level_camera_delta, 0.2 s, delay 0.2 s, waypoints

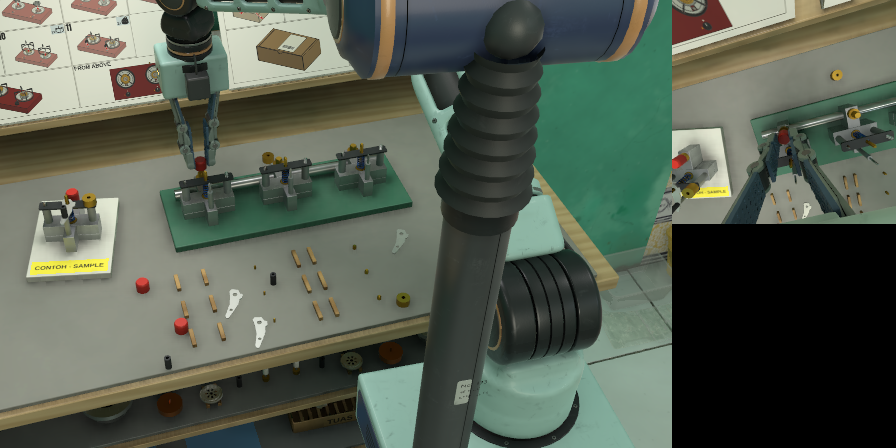R -188 876 1145, 0 100 -1, 95 0 31, 18. Camera 979, 2 66 75, 100 -2 0

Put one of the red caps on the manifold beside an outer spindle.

R500504499500500500493
